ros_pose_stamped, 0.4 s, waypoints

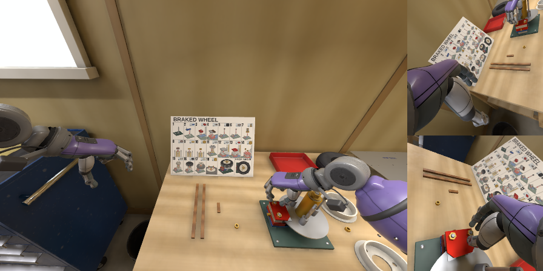R 442 -249 927, -2 -3 -100, 65 76 -4, 19, tips 15 30 124, 24 64 126, 6 64 126, -10 40 66. L 422 270 1068, 0 0 -100, -70 71 0, 75, tips 15 -2 125, 24 -92 126, 7 -92 126, -10 -40 66. Base. Head 1 33. Camera 160 2 1373, 84 2 -54, 2 -100 0
right_pose: {position: {x: 0.4415, y: -0.2489, z: 0.9265}, orientation: {x: -0.345, y: -0.938, z: 0.018, w: 0.005}}
right_gripper: {position: 0.0186}
right_thumb: {thumb_x: 0.0151, thumb_y: 0.0301, thumb_z: 0.1242}
right_index: {index_x: 0.0240, index_y: 0.0635, index_z: 0.1257}
right_middle: {middle_x: 0.0064, middle_y: 0.0639, middle_z: 0.1257}
right_ring: {ring_x: -0.0100, ring_y: 0.0399, ring_z: 0.0664}
left_pose: {position: {x: 0.4219, y: 0.2703, z: 1.0676}, orientation: {x: -0.380, y: 0.925, z: -0.001, w: 0.001}}
left_gripper: {position: 0.0745}
left_thumb: {thumb_x: 0.0154, thumb_y: -0.0021, thumb_z: 0.1245}
left_index: {index_x: 0.0242, index_y: -0.0917, index_z: 0.1257}
left_middle: {middle_x: 0.0065, middle_y: -0.0916, middle_z: 0.1256}
left_ring: {ring_x: -0.0098, ring_y: -0.0400, ring_z: 0.0657}
base: {forward: 0.0000, left: 0.0000, turn_left: 0.000}
head: {pan: 0.020, tilt: 0.573}

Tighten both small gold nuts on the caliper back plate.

right_pose: {position: {x: 0.4416, y: -0.2485, z: 0.9146}, orientation: {x: -0.377, y: -0.926, z: 0.018, w: 0.006}}
right_gripper: {position: 0.0189}
right_thumb: {thumb_x: 0.0150, thumb_y: 0.0301, thumb_z: 0.1241}
right_middle: {middle_x: 0.0067, middle_y: 0.0645, middle_z: 0.1258}
right_ring: {ring_x: -0.0100, ring_y: 0.0399, ring_z: 0.0665}
left_pose: {position: {x: 0.4219, y: 0.2703, z: 1.0675}, orientation: {x: -0.380, y: 0.925, z: -0.001, w: 0.000}}
left_gripper: {position: 0.0742}
left_index: {index_x: 0.0242, index_y: -0.0918, index_z: 0.1257}
left_middle: {middle_x: 0.0065, middle_y: -0.0918, middle_z: 0.1256}
left_ring: {ring_x: -0.0098, ring_y: -0.0401, ring_z: 0.0651}
base: {forward: -0.0001, left: -0.0001, turn_left: 0.000}
head: {pan: 0.022, tilt: 0.570}
